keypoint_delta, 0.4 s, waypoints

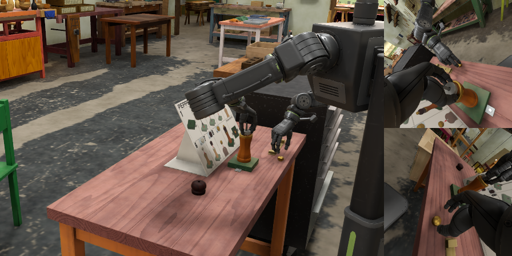R 382 638 1551, 0 100 0, -81 0 -59, 39, tips 12 13 104, 20 65 106, 5 65 105, -8 34 55, -18 33 50. L 228 547 1493, 0 100 0, -81 0 -58, 26, tips 13 -20 104, 20 -57 105, 5 -59 105, -9 -36 47, -18 -35 43. Base. Camera 690, 1 34 94, 100 -4 0

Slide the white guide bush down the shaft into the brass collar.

R500500500t500501500i500500500m500500500r500500500l500500500 L500500500487501491513501509t500509500i500492500m500492500r500501504l501502502 B500500500
